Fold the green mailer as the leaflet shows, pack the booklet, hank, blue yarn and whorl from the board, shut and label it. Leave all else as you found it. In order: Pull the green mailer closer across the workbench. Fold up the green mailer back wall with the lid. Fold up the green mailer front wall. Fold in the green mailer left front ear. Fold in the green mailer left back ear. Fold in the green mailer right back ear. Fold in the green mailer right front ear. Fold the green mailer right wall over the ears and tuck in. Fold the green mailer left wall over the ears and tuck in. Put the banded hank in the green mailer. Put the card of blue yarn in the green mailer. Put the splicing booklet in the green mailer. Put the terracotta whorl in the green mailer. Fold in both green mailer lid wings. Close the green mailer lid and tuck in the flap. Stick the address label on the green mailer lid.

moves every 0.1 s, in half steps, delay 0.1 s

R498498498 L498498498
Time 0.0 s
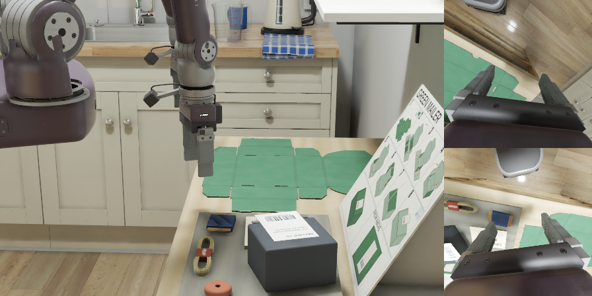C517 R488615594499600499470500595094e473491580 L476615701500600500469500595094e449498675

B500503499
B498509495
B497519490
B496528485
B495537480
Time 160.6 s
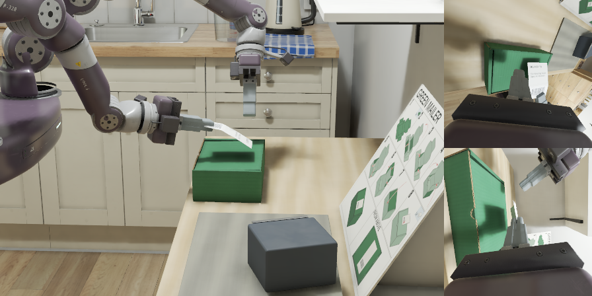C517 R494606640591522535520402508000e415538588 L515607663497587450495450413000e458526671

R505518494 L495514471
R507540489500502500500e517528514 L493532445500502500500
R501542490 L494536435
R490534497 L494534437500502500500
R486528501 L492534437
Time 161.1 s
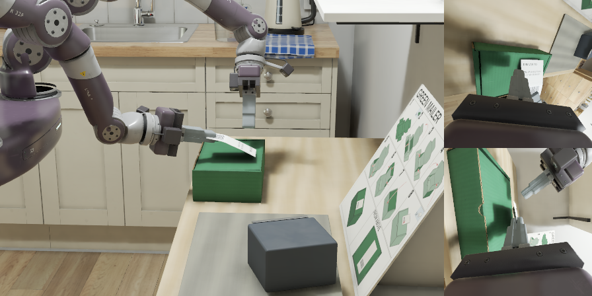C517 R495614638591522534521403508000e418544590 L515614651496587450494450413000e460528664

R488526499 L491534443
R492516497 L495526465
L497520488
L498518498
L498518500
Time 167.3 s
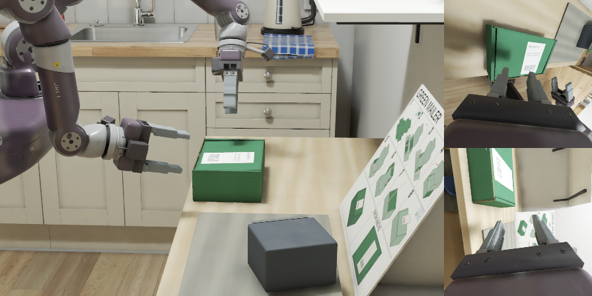C517 R481610604590526534524403509060e414529574 L505605665496587450493450414040e452520672

done
